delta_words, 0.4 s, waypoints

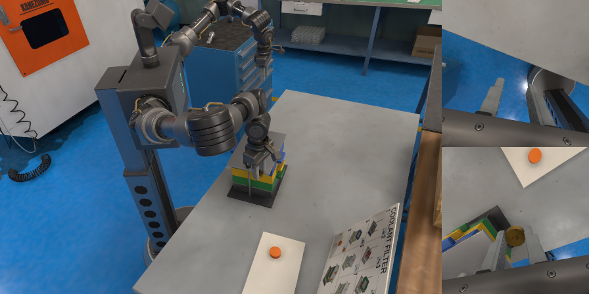R 61 776 773, 0 100 0, -65 0 -76, 28. L 148 764 1450, 0 100 0, -37 0 -93, 35. Base. Camera 1041, -6 64 77, 100 9 0

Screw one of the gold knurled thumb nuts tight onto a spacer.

R left 31 up 9 away 95 ccw 27 close 27 L right 0 B500500500
